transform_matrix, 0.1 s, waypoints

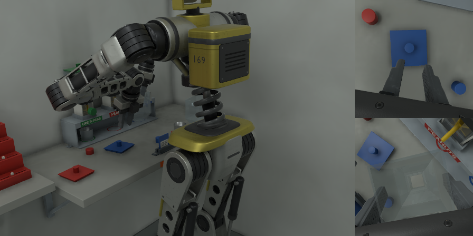R 459 -78 172, 14 31 -94, 91 -42 0, 90. L 366 59 113, 36 1 -93, 4 -100 0, 30. Base. Camera -812 870 610, 70 -64 -32, -69 -73 -4
right matrix: 0.392 0.909 0.141 0.459 0.854 -0.417 0.310 -0.078 0.341 -0.002 -0.940 0.172; gripper: 0.090
left matrix: 0.933 0.043 0.358 0.366 0.042 -0.999 0.011 0.059 0.358 0.005 -0.934 0.113; gripper: 0.030
base: 0.000 0.000 0.000

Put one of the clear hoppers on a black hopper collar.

right matrix: 0.710 0.657 0.256 0.495 0.617 -0.754 0.225 -0.065 0.341 -0.002 -0.940 0.250; gripper: 0.084
left matrix: 0.933 0.043 0.358 0.366 0.042 -0.999 0.011 0.060 0.358 0.005 -0.934 0.113
